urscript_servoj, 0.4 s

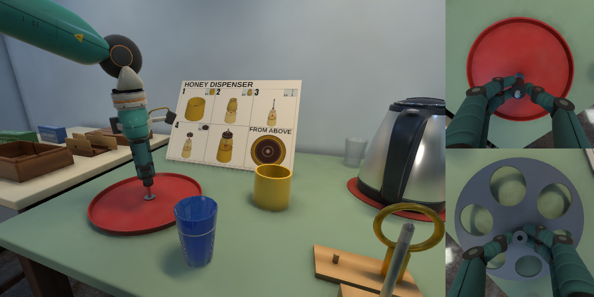R joints 67 90 -67 74 -75 68 -151, 481 -544 50, 4 8 -100, 86 -51 -1, 14, tips 0 -17 145, 12 14 146, -12 13 146. L joints 95 79 -92 99 -87 62 -95, 513 326 65, 8 -3 -100, -71 -70 -3, 12, tips 0 15 145, 12 -14 146, -12 -14 146. Torso joints 434. Base. Head 20 18. Camera 191 32 255, 89 32 -31, 34 -94 0
servoj([1.1713, 1.5633, -1.1725, 1.2972, -1.3011, 1.1782, -2.6346]) # right
rq_move(228) # right
set_thumb([0.000, -0.017, 0.145]) # right
set_index([0.012, 0.014, 0.146]) # right
set_middle([-0.012, 0.013, 0.146]) # right
servoj([1.6668, 1.3790, -1.5990, 1.7353, -1.5236, 1.0901, -1.6509]) # left
rq_move(230) # left
set_thumb([0.000, 0.015, 0.145]) # left
set_index([0.012, -0.014, 0.146]) # left
set_middle([-0.012, -0.014, 0.146]) # left
set_torso([0.434])
set_base([0.000, 0.000, 0.0000])
set_head([0.3473, 0.3124])

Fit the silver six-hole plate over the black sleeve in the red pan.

servoj([1.1716, 1.5650, -1.1720, 1.2989, -1.3006, 1.1788, -2.6344]) # right
rq_move(255) # right
set_thumb([0.000, 0.000, 0.137]) # right
set_index([0.012, 0.000, 0.140]) # right
set_middle([-0.012, -0.002, 0.140]) # right
servoj([1.6159, 1.3451, -1.6101, 1.7100, -1.5607, 1.0375, -1.6420]) # left
rq_move(255) # left
set_thumb([0.000, 0.007, 0.142]) # left
set_index([0.012, -0.005, 0.143]) # left
set_middle([-0.012, -0.010, 0.145]) # left
set_base([0.000, 0.000, -0.0001])
set_head([0.3473, 0.3100])
